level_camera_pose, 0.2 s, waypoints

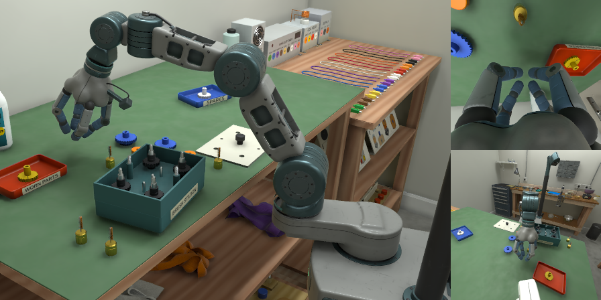R -323 520 1144, -37 93 7, -89 -33 -32, 22, tips 0 -21 157, 20 0 157, 0 20 157, -20 0 157. Base. Camera 1653, 2 44 90, 100 -5 0
R419630536463593507411467468022t500500500i500500500m500500500r500500500 B500500500

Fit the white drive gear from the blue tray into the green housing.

R427630548470595508407473473023i501500500m500501500r499500500
